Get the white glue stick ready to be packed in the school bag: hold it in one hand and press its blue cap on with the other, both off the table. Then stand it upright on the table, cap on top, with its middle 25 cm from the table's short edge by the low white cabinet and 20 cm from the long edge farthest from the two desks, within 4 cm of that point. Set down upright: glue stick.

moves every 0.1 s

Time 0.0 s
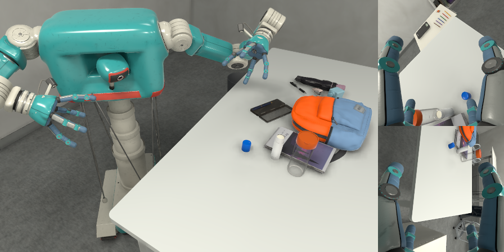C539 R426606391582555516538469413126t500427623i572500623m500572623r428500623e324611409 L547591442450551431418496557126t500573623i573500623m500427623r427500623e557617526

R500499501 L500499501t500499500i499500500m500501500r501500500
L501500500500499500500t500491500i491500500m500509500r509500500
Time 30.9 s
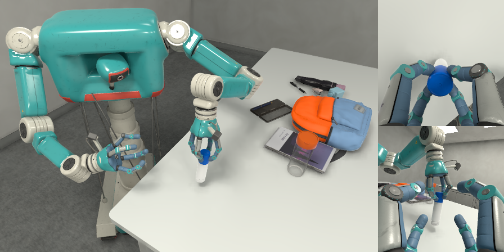C539 R464628385594466505524553419065t500461623i539500623m500539623r461500623e361647432 L513636385500596472451475416027t500520621i521500622m500480622r481500621e554611454

L501512500500500493500
L500513501500500497500
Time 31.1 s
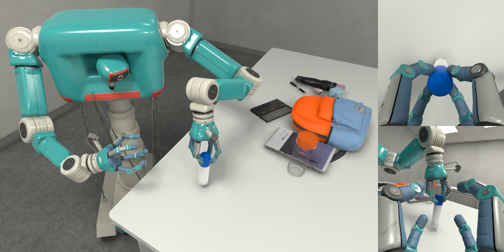C539 R464629385594466505524553419065t500461623i539500623m500539623r461500623e361647432 L514639385506596472450478416027t500520621i521500622m500480622r481500621e553611454

L500512501
L500509501
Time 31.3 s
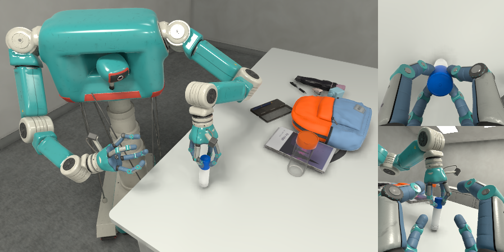C539 R464629385594466505524553419065t500461623i539500623m500539623r461500623e361647432 L514642385506596472450479416027t500520621i521500622m500480622r481500621e553612454

L499505501m499540467
L499501501
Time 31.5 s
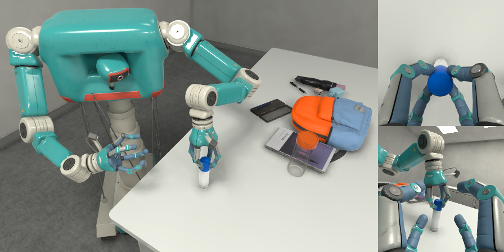C539 R464629385594466505524553419065t500461623i539500623m500539623r461500623e361647432 L514643385506596472450479416027t500520621i521500622m500480622r481500621e553613455

L500500501
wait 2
L500501501t500485492i476500487m500524487r523500487
Lt500501500i499500500m500501500r501500500
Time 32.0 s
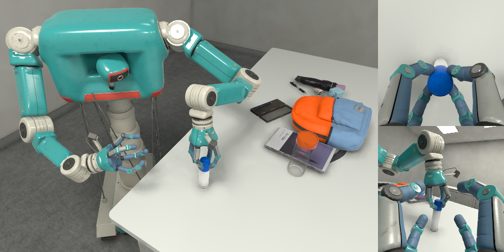C539 R464629385594466505524553419065t500461623i539500623m500539623r461500623e361647432 L514643385506596471450478416028t500521621i522500622m500480622r481500622e553613455

Lt500501500i501500500m500499500r499500500
L500500501t500502500i502500500m500498500r498500500
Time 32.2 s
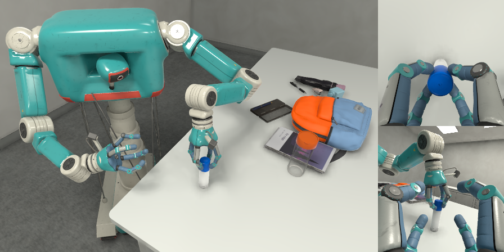C539 R464629385594466505524553419065t500461623i539500623m500539623r461500623e361647432 L514643385506596471450478416031t500523621i523500622m500478622r479500622e553613455

L500497501t500503500i502500500m500497500r497500500
L500492501t500508500i508500500m500491500r490500500
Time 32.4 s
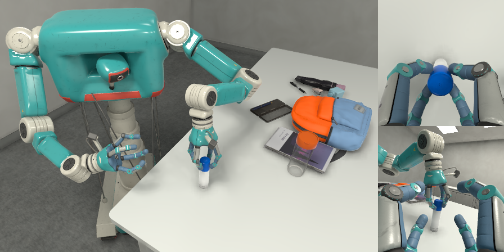C539 R464629385594466505524553419065t500461623i539500623m500539623r461500623e361647432 L514643385506596472450479416035t500525621i525500622m500476622r477500622e553613455

L500484501t500519502i518500501m500481501r481500501
L500478501t500515502i516500501m500484501r483500501e505484496
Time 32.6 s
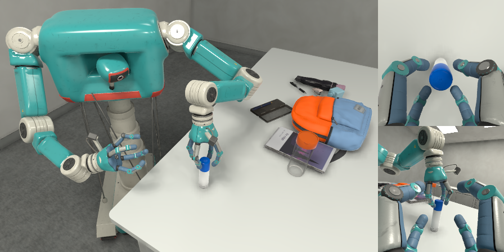C539 R464629385594466505524553419065t500461623i539500623m500539623r461500623e361647432 L514639385506596472450478416057t500536623i534500623m500466623r467500623e553612454

L499474505498500499500e509478499
L498472511495500499500t500503500m500495500e510481504
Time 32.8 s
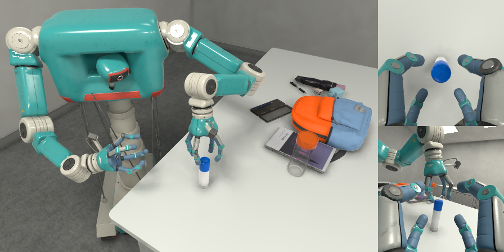C539 R464629385594466505524553419065t500461623i539500623m500539623r461500623e361647432 L514635386507595470449478417066t500540623i540500623m500461623r461500623e555607453

L497473520491500498500r497500500
L496475526488500498500e516486520
